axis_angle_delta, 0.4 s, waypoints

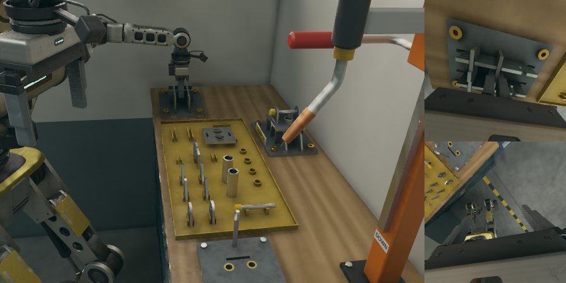R 350 -257 396, 0 0 -100, 0 -100 0, 110. L 213 639 45, 0 0 -100, 40 -92 0, 6. Base. Camera 683 -681 653, -22 84 -50, 96 27 4

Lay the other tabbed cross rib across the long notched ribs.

right position: 0.0 0.0 0.0
left position: 0.0 0.0 0.0; rotation: 0.25 -0.97 -0.03 0.1; gripper: 3.0
base: 0.0 0.0 0.0
